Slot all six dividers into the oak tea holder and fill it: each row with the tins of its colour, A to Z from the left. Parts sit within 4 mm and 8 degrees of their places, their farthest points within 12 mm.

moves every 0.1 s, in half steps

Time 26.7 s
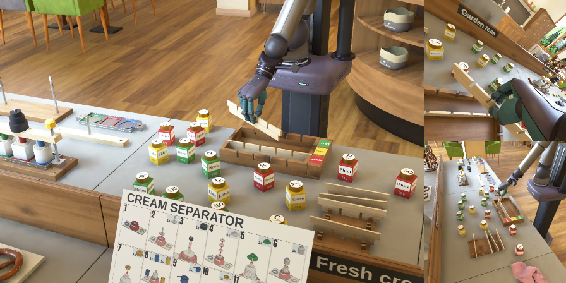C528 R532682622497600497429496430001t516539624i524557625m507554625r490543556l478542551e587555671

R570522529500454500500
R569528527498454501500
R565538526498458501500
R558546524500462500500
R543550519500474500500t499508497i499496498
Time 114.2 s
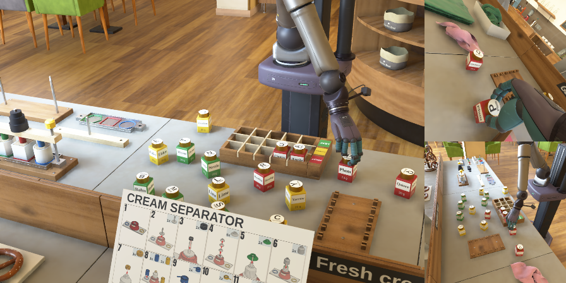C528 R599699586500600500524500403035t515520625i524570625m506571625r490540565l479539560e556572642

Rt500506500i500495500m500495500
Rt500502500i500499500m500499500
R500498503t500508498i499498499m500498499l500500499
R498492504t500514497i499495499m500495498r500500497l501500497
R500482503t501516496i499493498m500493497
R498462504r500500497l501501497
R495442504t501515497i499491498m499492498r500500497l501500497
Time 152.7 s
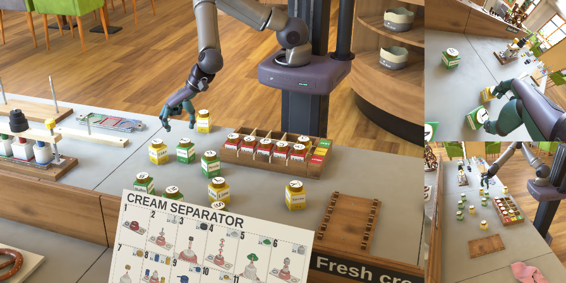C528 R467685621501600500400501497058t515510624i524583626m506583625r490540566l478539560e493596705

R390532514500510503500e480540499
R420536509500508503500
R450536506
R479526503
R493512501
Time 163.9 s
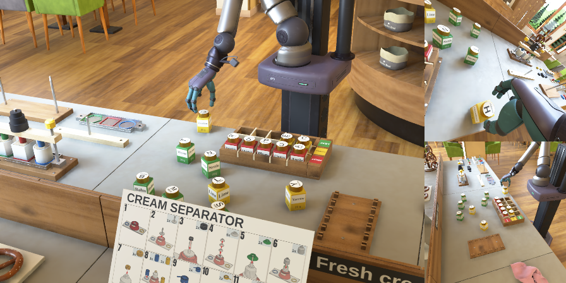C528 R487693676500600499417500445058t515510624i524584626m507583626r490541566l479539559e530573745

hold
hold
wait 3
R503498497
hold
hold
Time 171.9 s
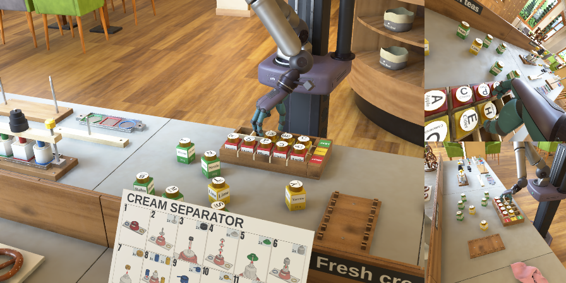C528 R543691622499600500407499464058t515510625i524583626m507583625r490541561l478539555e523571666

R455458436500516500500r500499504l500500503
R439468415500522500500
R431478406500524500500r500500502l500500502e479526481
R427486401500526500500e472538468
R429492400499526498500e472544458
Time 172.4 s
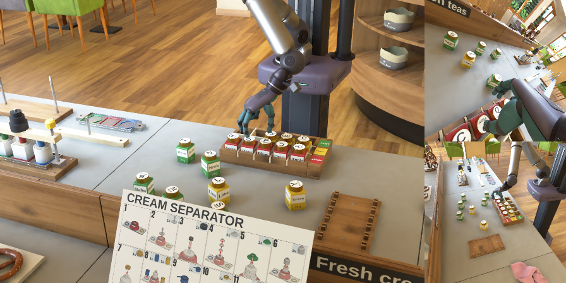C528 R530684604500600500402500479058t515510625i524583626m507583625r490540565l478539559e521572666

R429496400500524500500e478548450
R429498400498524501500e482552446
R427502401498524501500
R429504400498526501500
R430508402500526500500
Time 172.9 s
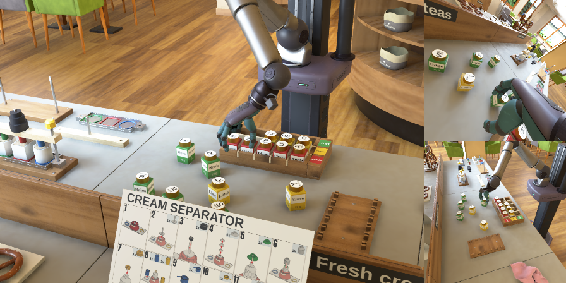C528 R514684582500600500400500498058t515510625i524583626m507583625r490540566l478539559e517584654

R430514402498524501500
R435522410498522501500
R443532422498520501500
R460536445498514501500
R475538469498508501500
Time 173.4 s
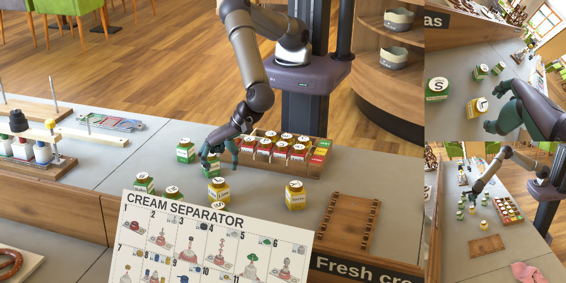C528 R502689564500600501401500514058t515510625i524583626m507583625r490540566l478539559e518600640

R488524486
R495512497
hold
hold
hold
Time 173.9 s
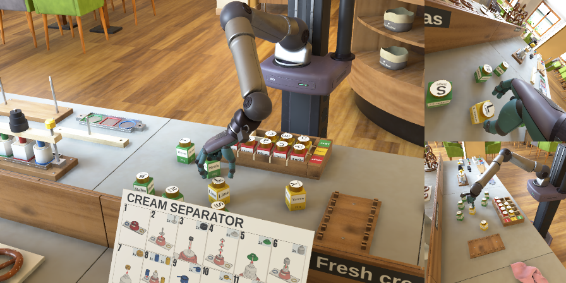C528 R500693560500600500401500516058t515510625i524583626m507583625r490540566l478539559e518603638

R501514502499500498500t500505500i500495500m500495500
R502528499
R502534499i500495500m500495500
R502528499t500504500i500495500m500495500
R501516502t500504500i500494500m500495500
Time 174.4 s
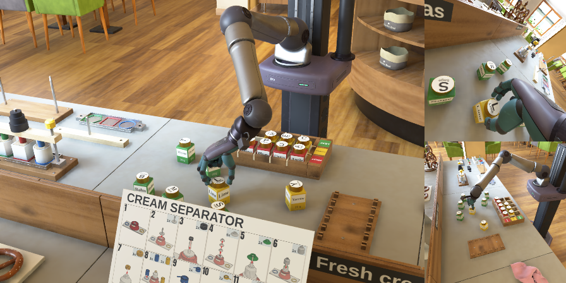C528 R500699560500600500401500516045t515516625i524576626m506576625r490540566l478539559e518606637

Rt500504500i500494500m500495500
Rt500504500i500494500m500495500
R500500503t500504500i500494500m500495500
Rt500505500i500499500m500495500
Rt500505500m500495500
Rt500500499m500498500
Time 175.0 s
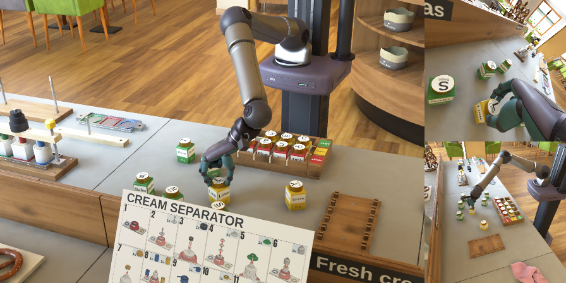C528 R500699560500600500401500516034t515521625i524571626m506569626r490540566l478539559e518607637

R500498503t500506499i499495499m500497499
R500492503t500511498i499492499m500495498r500500497l501500498
R500482503t501516497i499491498m499493497
R501462507r500500497l501501497
R507444518500498500500t501516497i499492498m500492498r500500497
R520430544500492500500m500493498l500500498
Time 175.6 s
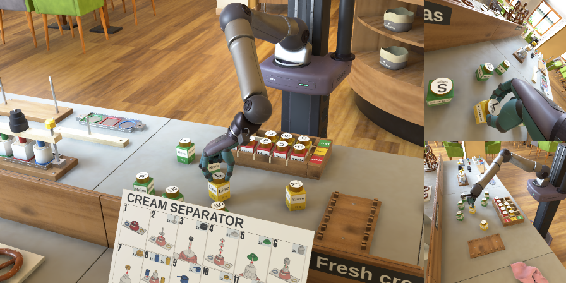C528 R500694561500600500401500516031t515522624i524567625m506568625r490541562l479540556e518603638

R532424573500484500500r500500497l500500498
R541428599500478500500
R549434611500476500500r500500497l500501498
R553444619500474500500e502408599
R554450620500474500500r499501498l500501498
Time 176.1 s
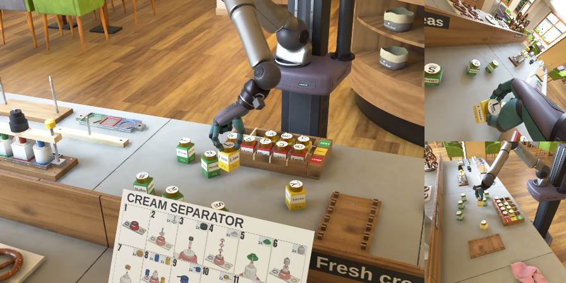C528 R509679581500600499400500501031t515522625i524568625m506568625r491540558l479541553e517582657

R553454621502474499500
R553458621503474500500
R555462622503472500500r500501499l500501499
R557468623501472502500e562426613
R556480626500472500500e574430613
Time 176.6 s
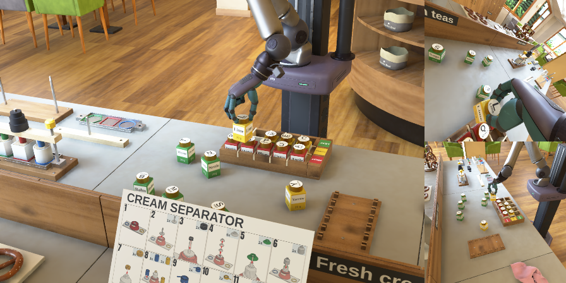C528 R521671607499600500402499480031t515522625i524567625m506568625r490542556l478542551e526564681

R554496623502474499500
R548524607502476499500
R537548582502482499500
R522560550
R510556523502494499500
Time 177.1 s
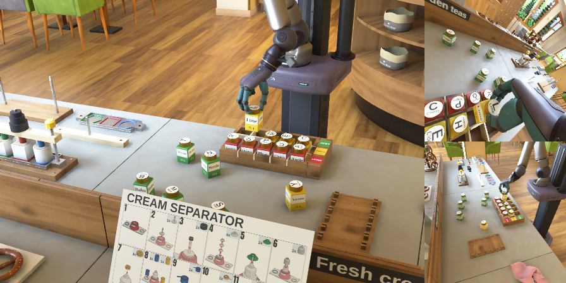C528 R531676628499600500407499464031t515522625i524567625m506568625r490542556l478542551e536556693

R504538507
hold
hold
hold
hold
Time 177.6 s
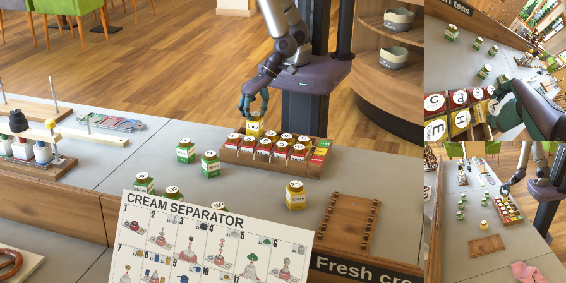C528 R531681629499600500407500463031t515522625i524567625m506568625r490542556l478542551e531559688

R498510501499500498500
R497522500496500498500
R497530500
R498532501
R498534501
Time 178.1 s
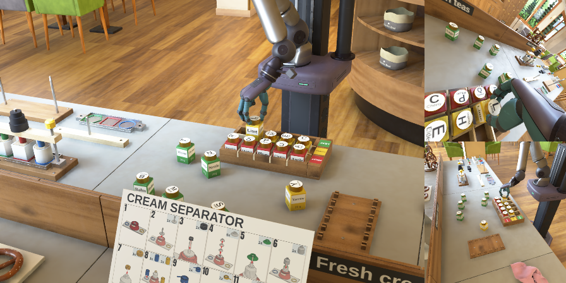C528 R531685629500600499407500463031t515522625i524567625m506568625r490542556l478542551e526562684

R501538502
R501542502
R501546502e455548454
R500540503e462544462
R500530503e471534472
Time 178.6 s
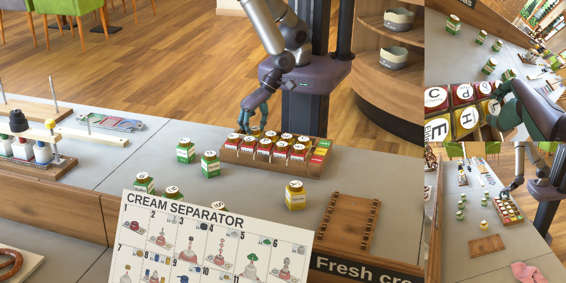C528 R531695629500600499407500463031t515522625i524567625m506568625r490542556l478542551e517571675

R501516502
hold
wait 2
R500500503t501508499i499496499m500496499
R500498503t501500500i500499500m500499500
R500496503t500498500i500502500m500502500
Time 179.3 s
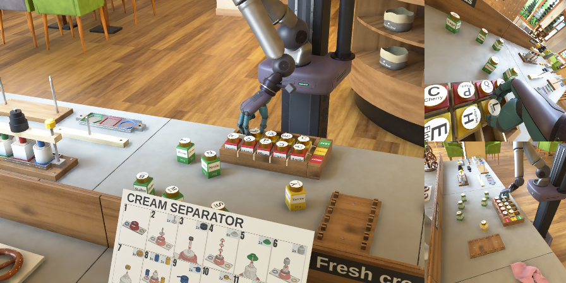C528 R531697629500600499407500463032t515521625i524568626m506568625r490542556l478542551e515573674

R501492502t500496500i500504500m500504500
R501484502t500491500i500512500m500511500r500499502l500499501
R501476502t500489500i500514500m500514500l501497503
R503462495t500493500m500510500r500499506l500499503
R507454481500496500500i500504500r500499504l501498503
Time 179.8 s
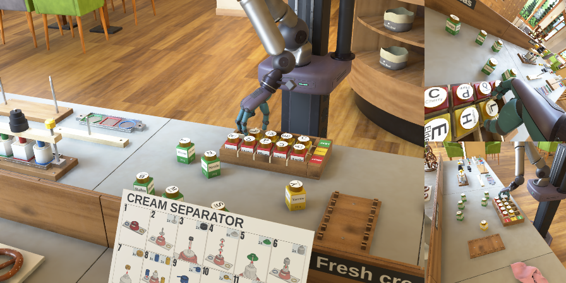C528 R531693628500600499407500463057t515510625i524583626m506583626r490541559l478540554e519570677

R516452449500488500500l501499505
R525456420500482500500r500500502e518490493
R533468395500476500500r500500502e501510467
R536478383500474500500r500500502l500500502e491524450
R537486378500472500500r500500502l500500501e489534438
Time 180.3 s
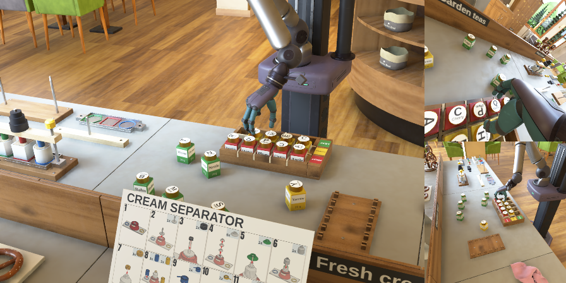C528 R536685611500600499413500451059t515510625i524583626m506584626r490540564l479539559e522568674

R538490377500472500500r500500502
R537496378500472500500
R538498379500472500500
R538500379498472501500
R538504379498472501500
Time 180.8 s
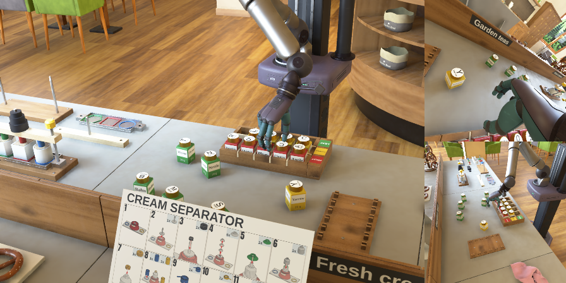C528 R544684586500600500424500435059t515510625i524583626m506584626r490540566l479539560e521577659

R537508378498472501500
R537514381499474498500e504562428
R533522389499476498500e506566431
R531530402497478500500e507566435
R521536429498484501500
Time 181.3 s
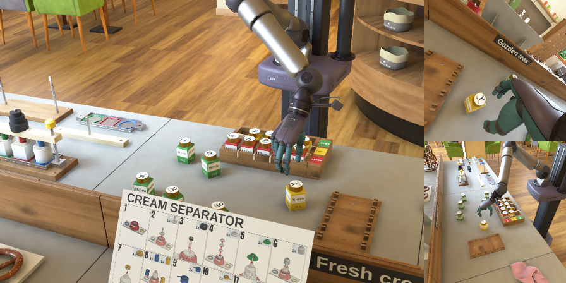C528 R552688557500600501440501420059t515510625i524583626m506584626r490540566l479539560e523590643

R513538457498490501500
R504526483
hold
hold
R500500503
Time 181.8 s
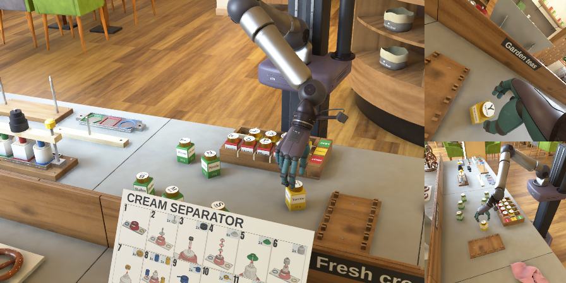C528 R554693552500600500443500418059t515510625i524583626m506584626r490540566l479539560e524595638

hold
hold
hold
R500512503499500498500t500504500i500495500m500495500
R501526502
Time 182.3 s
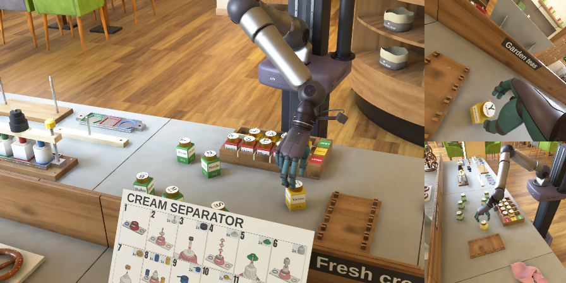C528 R554694552500600500443500418054t515512625i524581626m506581626r490540566l479539560e524596638

R503534503i500495500m500495500
R501528502t500503500i500495500m500495500
R500516503t500504500i500494500m500494500
Ri500494500m500495500
R497500503t500504500i500494500m500494500
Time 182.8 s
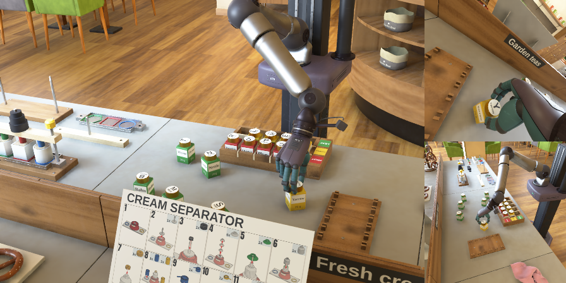C528 R555699551500600500443500418042t515516625i524573626m506573626r490540566l479539560e524599636

Rt500505500i500494500m500494500
R500500503t500506500i500494500m500494500
Rt500506500i500493500m500494500
Rt500502499i500498499m500499499
R500498503t500508498i499496498m500497498l500500499
R500492503t501514497i499494498m500495498r500500497l500500497
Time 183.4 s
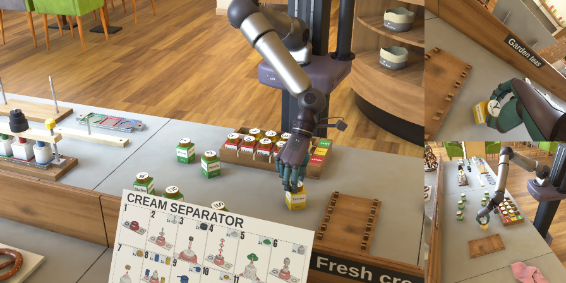C528 R554699551500600500443500418032t515520625i524567625m506568625r490540566l479539559e524599636

R500480503t501517497i499492498m500493498l501500497
R498462504r500500497
R495444510i499492498r500500497l501501497
R488428529500504500500m500492497
R477416552500510500500t502515497r500500497l500500498
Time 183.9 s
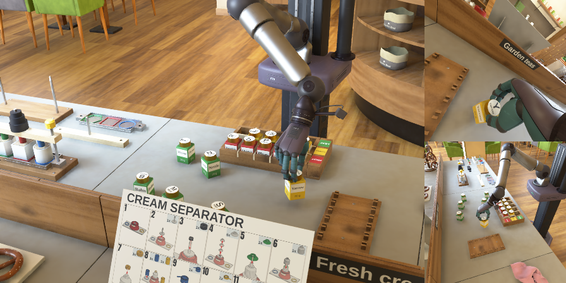C528 R553689554500600500442500418031t515521625i524567625m507567625r490540561l479540554e524593640

R468420579500516500500r500500497l500500498e482432574
R459432596500520500500e483432584
R454448606500522500500
R451456611500522500500m499493498r500501498l500501499
R451464614502522499500
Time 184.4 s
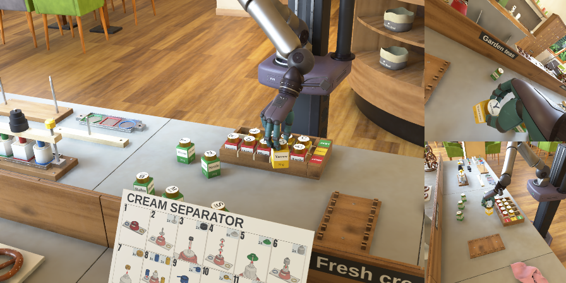C528 R544676575500600499431499428031t515521625i524567625m506567625r491540557l479540552e521578658

R451470617503524500500
R451476617501524502500r499501499l500501499
R449480618501524502500
R449484618500524500500e527450595
R448486617502524499500r500502499
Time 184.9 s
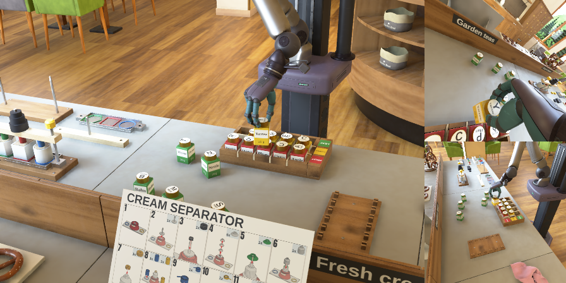C528 R533671601500600499419499442031t515521625i524567625m506567625r490542556l478542551e525564679

R449490618502524499500
R451492617501524502500
R451500617501524502500
R451510614501524502500
R456528602500522500500e534486542
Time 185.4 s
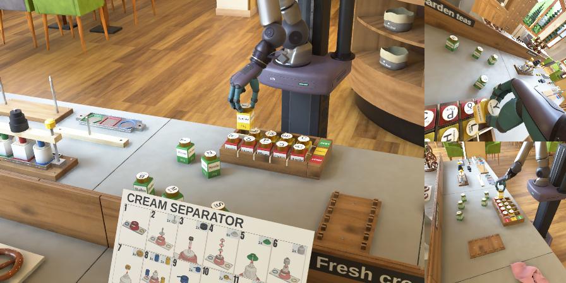C528 R522671626499600500409499458030t515521625i524567625m506567625r490543556l478542551e539555698

R466544583500516500500
R480552550500510500500
R490548525
R498532507
hold
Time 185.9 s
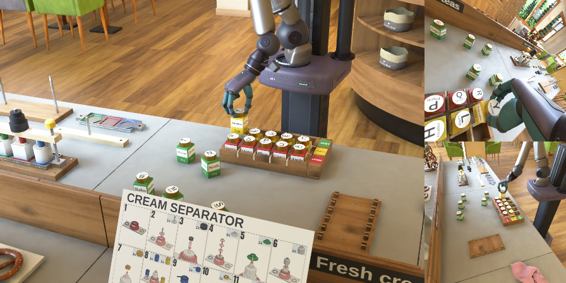C528 R518681634499600500407499463030t515521625i524567625m506567625r490543556l478542551e532558698

hold
hold
R497510500502498499500
R497520500
R497530500
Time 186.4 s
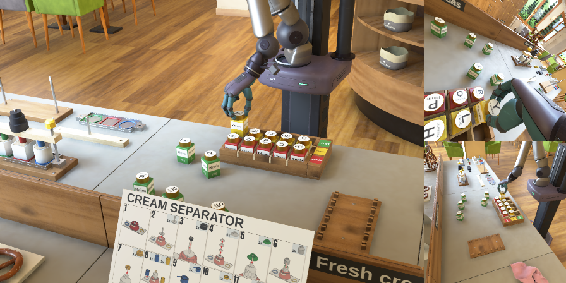C528 R518683634500600500407500463030t515521625i524567625m506567625r490543556l478542551e529559697

R500532500
R501536502
R501538502
R501542502
R501546502e443550468
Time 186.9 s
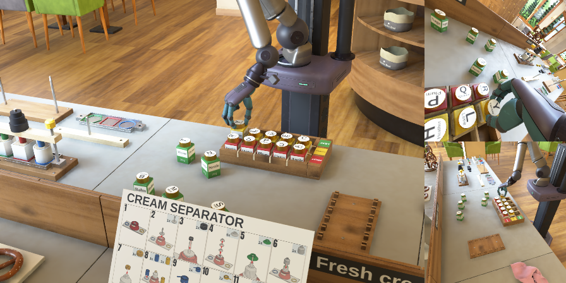C528 R518692634500600500407500463030t515521625i524567625m506567625r490543556l478542551e518567691

R501540502e449546472
R500530503
R500516503
hold
hold
hold
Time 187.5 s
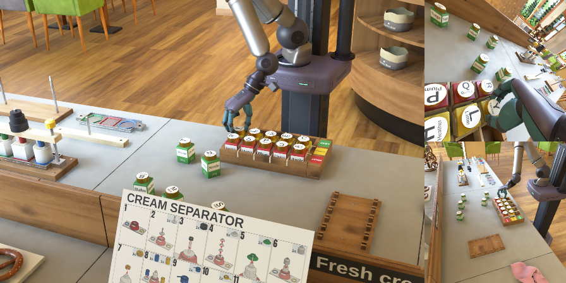C528 R518697634500600500407500463031t515521625i524567625m506567625r490543556l478542551e511573687

R501500502t500508499i499496499m500496499
R501498502t499500500i500499500m500499500
R501496502t500498500i500502500m500502500
R501492502t500496500i500504500m500504500
R501484502t500491500i500513500m500512500r500499502l500499501
R500476500t500489500i500515500m500515500r500498506l501497503
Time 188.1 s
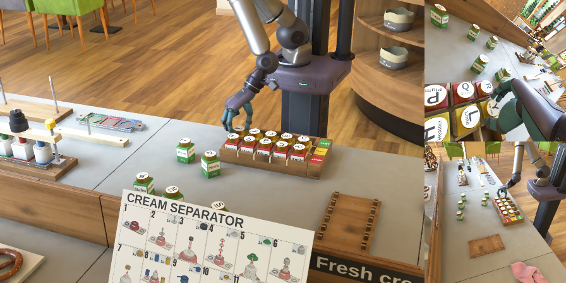C528 R518696634500600500407500463042t515516625i524573626m506573626r490543556l478541551e512572688

R493462495t500494500m500511500r500499504l501498505
R481454485i500504500r500497504l500499503
R454452463500498500500r500498504l500500502
R429458440l500500502e513490518
R409468423500496500500e485510505
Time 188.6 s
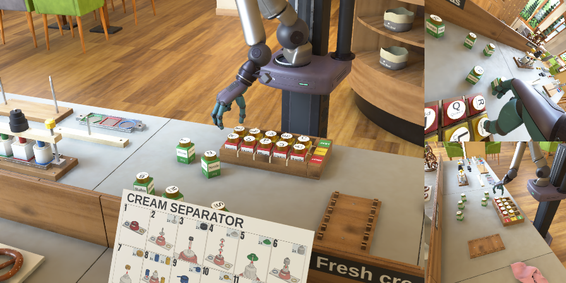C528 R509686627500600501408500462059t515510625i524583626m506584626r490539564l478539557e520565692

R401478417r500500502l501500502e467526492
R397486415r500501502e459536480
R398492414498498501500l500500502e454544474
R398494414498498501500
R398496414498496501500l500500501
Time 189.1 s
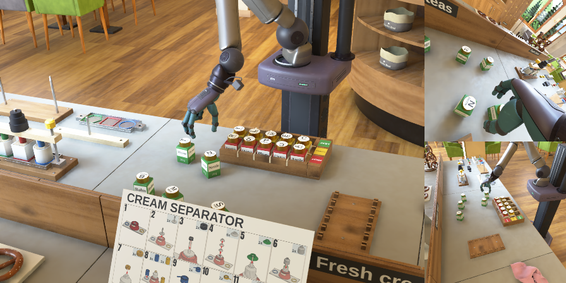C528 R487684607500600501408500460059t515510625i524583626m506584626r490540566l478539559e511573689

R398498414
R398500414
R398504414498498501500
R400506412e455576452
R398510414498496501500
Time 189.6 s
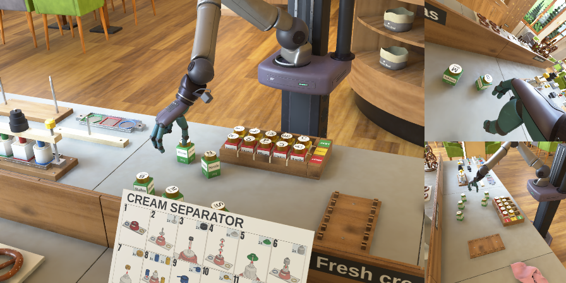C528 R464685588500600501409500458059t515510625i524583626m506584626r490540566l479539559e502587679

R400512415
R406520420
R416528427498498501500
R437536446
R461538468
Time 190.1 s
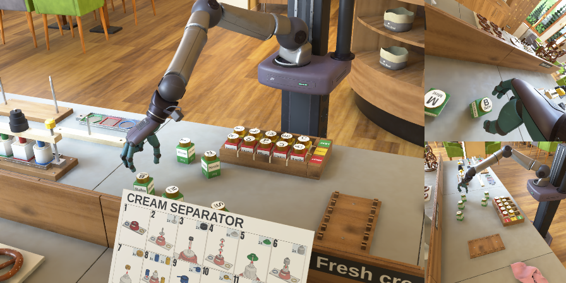C528 R445691572500600501410501456059t515510625i524583626m506584626r490540566l479539559e496606666

R484526485
hold
R500502500
hold
hold
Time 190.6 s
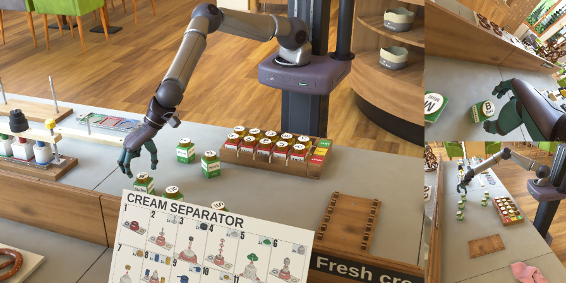C528 R444693571500600500410500456059t515510625i524583626m506584626r490540566l479539559e495610664

hold
hold
R503498500
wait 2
R502512499500498500500t500504500i500495500m500495500
R502526499
R502534499t500504500i500495500m500494500
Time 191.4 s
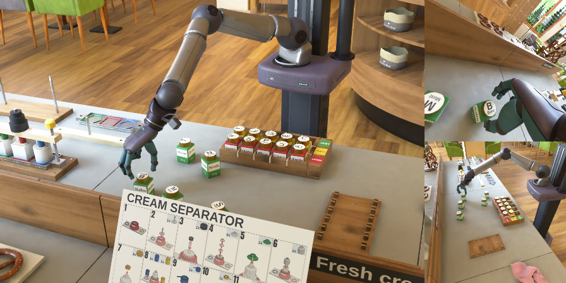C528 R444695570500600500410500456052t515513625i524579626m506580626r490540566l479539559e495611663

R503528500t500504500i500495500m500494500
R503516500t500504500i500494500m500494500
Rt500504500i500494500m500494500
Rt500505500i500494500m500494500
Rt500505500i500494500m500494500
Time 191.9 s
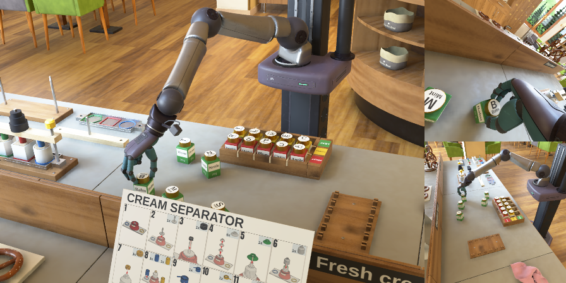C528 R444699570500600500410500456037t515518625i524571626m506571626r490540566l479539559e495613662

Rt500505500i500494500m500494500
Rt500506500i500493500m500499500
Rt500505499i499497499m500498499
R501498502t501510498i499496498m500495498r500500498l500500498
R501492502t501515496i498493497m500492497r500500497l501500497
R501482502t501516496r500500497
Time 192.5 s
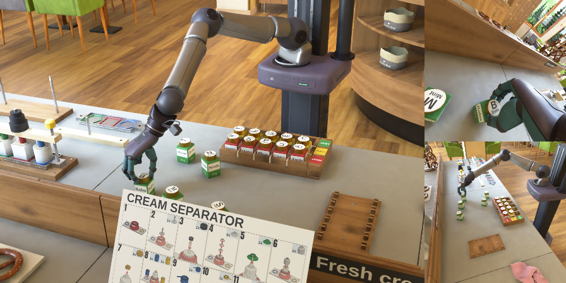C528 R444699570500600500410500456031t515521624i524567625m506568625r490540564l479539557e495613662

R504462502t501516496i499491498m500492497r500500497l501501497
R512444505r500500497
R536426517r500500497l500500498
R562422528r500500497l500500498
R588428540500502500500
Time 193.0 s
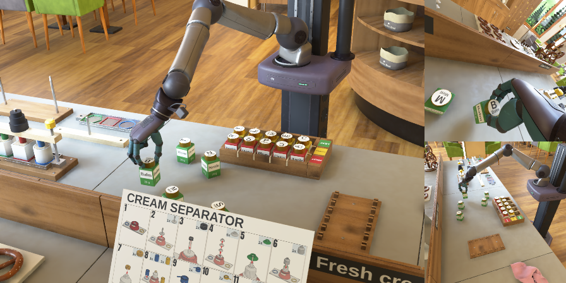C528 R451686573500600500410500456030t515522624i524567625m506567625r490540559l479540553e496603666

R605438544r500501497l500501498
R613452548
R617460549500502500500
R618466551t501516497r499501499l500501499
R620470552502504499500
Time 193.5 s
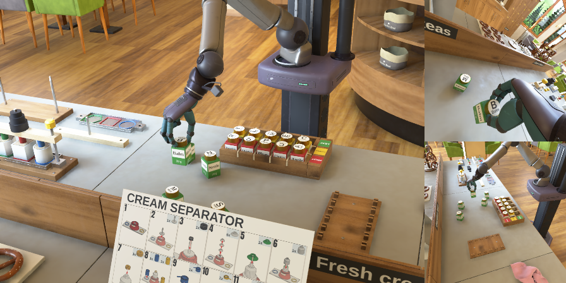C528 R476676583499600499410499457030t515522624i524566625m506567625r490541557l478541551e505584675

R620472552
R620476552r500502499
R620478552500502500500e548448525
R621480551
R621482551502502499500
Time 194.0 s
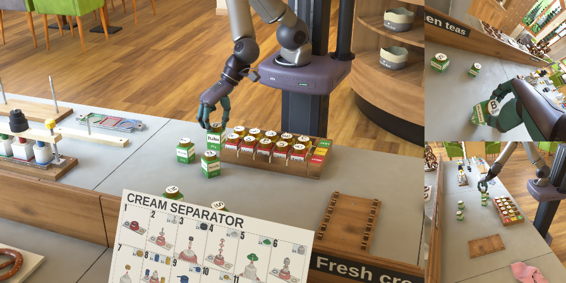C528 R502671594499600499409499459030t515521624i524566625m506567625r490543556l478542551e516570681

R621482551502502499500
R623484552
R621486554500504500500
R621488554
R621490551
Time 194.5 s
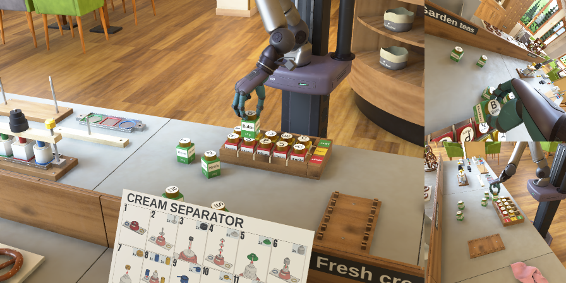C528 R528668606499600500408499461030t515521624i524566625m506567625r490543556l478542551e530561683

R621492551502502499500e549476502
R621494551e546480498
R621498554502502499500e542484490
R621502554e538488477
R620510552502502499500
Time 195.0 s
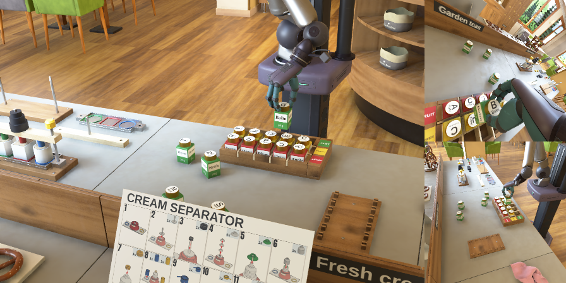C528 R555668617499600500408499462030t515521624i524566625m506567625r490543556l478542551e540556682

R617520549
R603538543502502499500
R584552536
R552558523500502500500
R526552515
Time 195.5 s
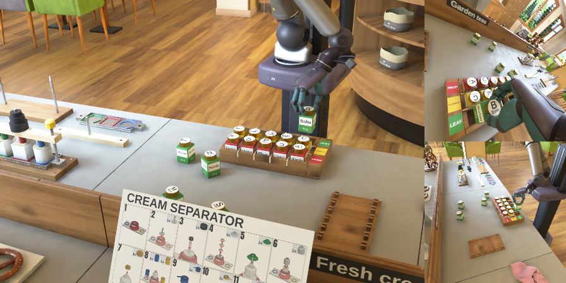C528 R574677625499600500407499463030t515521624i524566625m506567625r490543556l478542551e545561664

R508534506
hold
hold
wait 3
R497498503
hold
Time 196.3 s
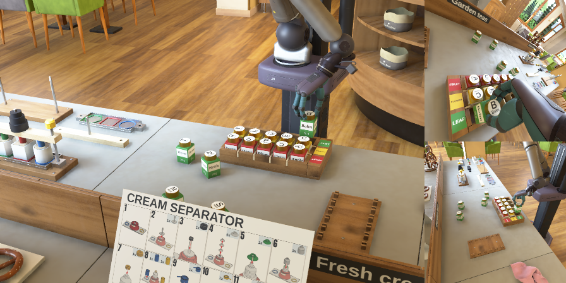C528 R574681625499600500407499464030t515521624i524566625m506567625r490543556l478542551e545564658

hold
hold
R497512503500498497500
R497526503499498496500
R497534503
